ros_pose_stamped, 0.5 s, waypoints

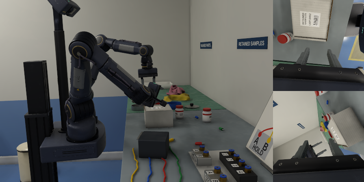R 450 -160 194, 55 82 -17, -37 6 -93, 60. L 449 85 189, 4 -1 -100, -99 14 -4, 52. Base. Camera 142 -1490 429, 14 98 -15, 99 -15 -4
right_pose: {position: {x: 0.4500, y: -0.1598, z: 0.1943}, orientation: {x: -0.683, y: 0.344, z: -0.077, w: 0.639}}
right_gripper: {position: 0.0595}
left_pose: {position: {x: 0.4492, y: 0.0850, z: 0.1892}, orientation: {x: -0.655, y: 0.756, z: -0.016, w: 0.012}}
left_gripper: {position: 0.0522}
base: {forward: 0.0000, left: 0.0000, turn_left: 0.000}

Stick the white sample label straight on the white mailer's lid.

right_pose: {position: {x: 0.4501, y: -0.1599, z: 0.1942}, orientation: {x: -0.683, y: 0.345, z: -0.077, w: 0.640}}
left_pose: {position: {x: 0.4498, y: 0.0969, z: 0.1945}, orientation: {x: -0.655, y: 0.755, z: -0.014, w: 0.013}}
left_gripper: {position: 0.0596}
